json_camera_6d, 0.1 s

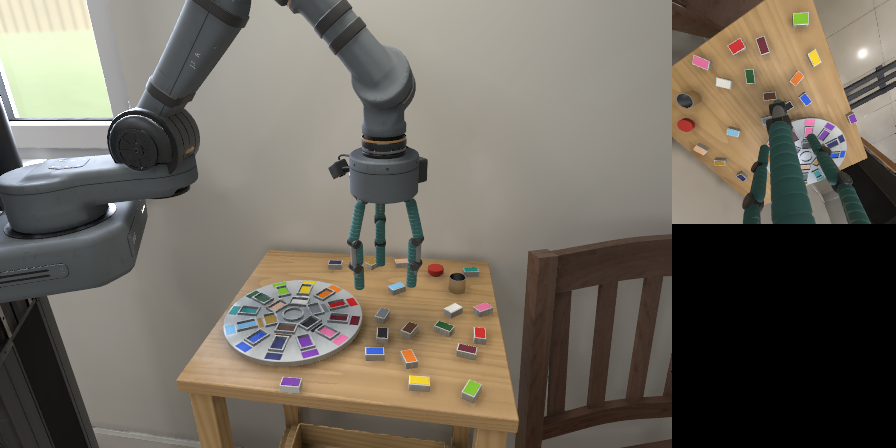R 77 79 754, 4 91 41, 2 41 -91, 78. Base. Camera 500, -4 -91 -41
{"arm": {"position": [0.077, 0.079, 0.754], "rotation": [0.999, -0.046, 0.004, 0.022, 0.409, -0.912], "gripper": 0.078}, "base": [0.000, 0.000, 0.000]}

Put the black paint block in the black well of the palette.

{"arm": {"position": [0.072, 0.112, 0.763], "rotation": [0.997, -0.011, -0.075, -0.064, 0.411, -0.909], "gripper": 0.042}, "base": [0.000, 0.000, 0.000]}
